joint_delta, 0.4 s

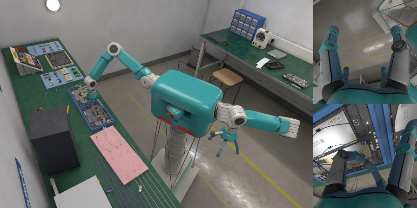R joints 18 120 -64 103 -61 43 -16, 234 -647 46, 0 0 -100, -100 -1 0, 4, tips 0 -9 111, 93 0 111, 0 8 111, -96 0 108. L joints 116 102 -75 130 -51 103 -33, 271 341 339, 0 0 -100, 0 -100 0, 126, tips 0 73 123, 73 0 123, 0 -73 123, -73 0 123. Torso joints 406. Base. Camera 1031 364 1181, -65 -37 -67, -55 84 7

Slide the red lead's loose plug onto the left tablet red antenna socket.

R494473504496468491478499t500500500i502500498m500500500r500500500 B500500500
